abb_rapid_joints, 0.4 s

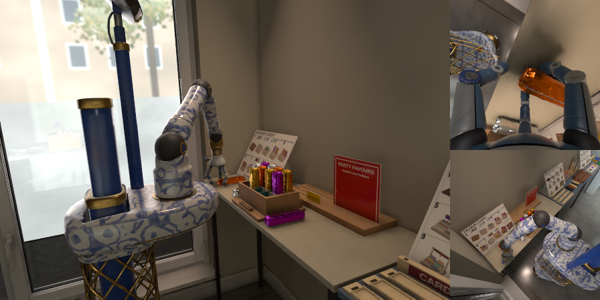R joints -46 47 8 95 -9 39 61, 372 392 25, 0 0 -100, 100 -4 0, 59, tips 0 -39 147, 33 19 147, -32 18 148. Torso joints 540. Base. Camera -108 -944 449, 36 92 -18, 93 -38 -5
MoveAbsJ [-45.9,46.7,7.8,94.7,-9.2,39.0,60.8], vmax, fine, tool0;
g_MoveTo 59.5;
Set_thumb [0.0,-39.1,146.6];
Set_index [32.6,18.7,147.3];
Set_middle [-31.6,18.3,147.6];
Set_torso [539.5];
Set_base [0.0,0.0,0.0];

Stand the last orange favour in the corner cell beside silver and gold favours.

g_MoveTo 40.2;
Set_thumb [0.0,-38.7,146.6];
Set_index [26.2,15.0,147.6];
Set_middle [-25.0,14.4,146.9];
Set_base [0.0,0.2,0.0];
